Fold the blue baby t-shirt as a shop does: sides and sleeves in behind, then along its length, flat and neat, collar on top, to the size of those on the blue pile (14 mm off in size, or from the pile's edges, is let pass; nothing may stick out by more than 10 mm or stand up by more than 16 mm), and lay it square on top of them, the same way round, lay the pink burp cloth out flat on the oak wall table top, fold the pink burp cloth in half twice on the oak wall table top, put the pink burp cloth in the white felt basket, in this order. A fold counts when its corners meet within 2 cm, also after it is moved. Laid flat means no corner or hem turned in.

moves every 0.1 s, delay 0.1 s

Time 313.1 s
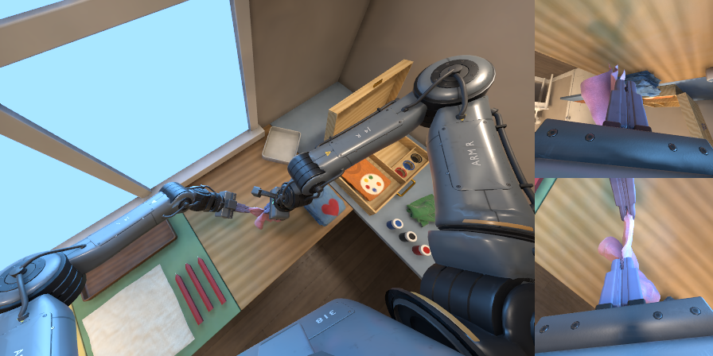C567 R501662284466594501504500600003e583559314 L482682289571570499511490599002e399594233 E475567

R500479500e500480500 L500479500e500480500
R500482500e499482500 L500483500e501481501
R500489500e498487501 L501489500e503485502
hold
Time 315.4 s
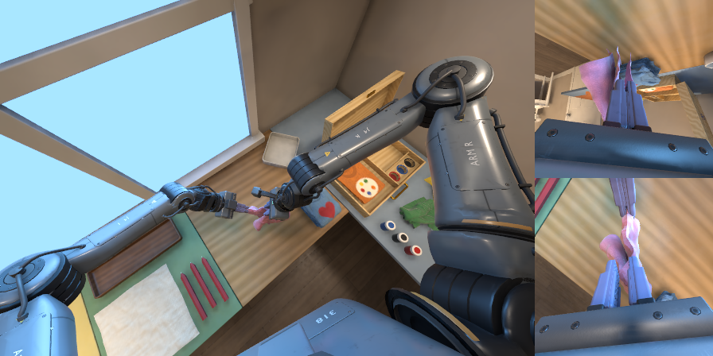C566 R498660287466594502505500600023e580557316 L479679292571570498512491599002e395591238 E475567

R511491502500505500500 L500494499498498502500
R515488503500506500500 L498493497498497503500
R516488505500506500500 L497492497498497504500
R514491505499507500503 L496490495497497504500
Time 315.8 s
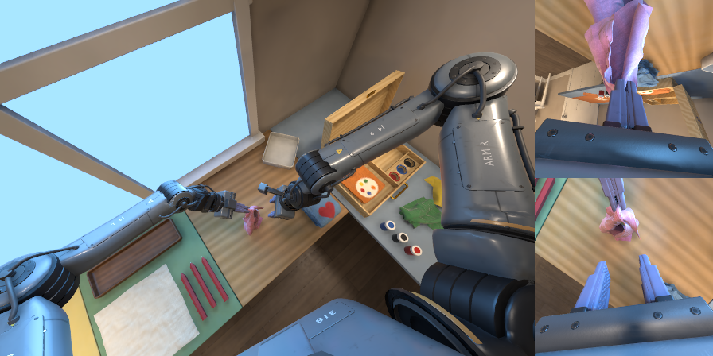C566 R504656288466594505514500599041e585555315 L478676292568573499509493599002e394589237 E475567

R511495505497508499500 L495489494497497504500
R508499504495510498500 L495490494498497503500
R506501504494511498500 L496491494498497503500
R506503505493512498500 L496491494497497504500
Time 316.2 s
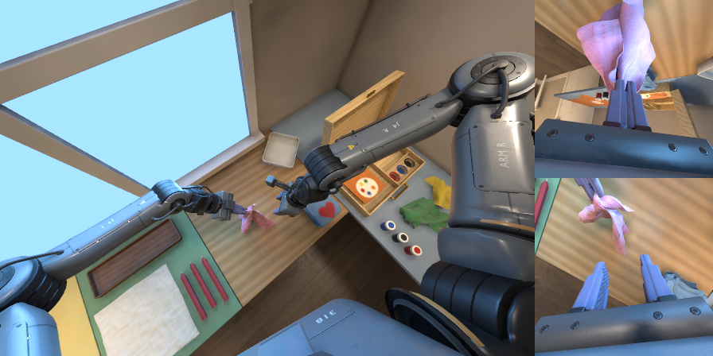C566 R508654290468595504527505596044e591553313 L476672289564577499505497600002e391586236 E475567

R506504505493512499500 L496492494497496505500
R505505505493512499500 L495494494498495506500
R504506504492512498500e502501499 L495495492498495507500
R504506505492513498500e503502499 L495495491498494508500
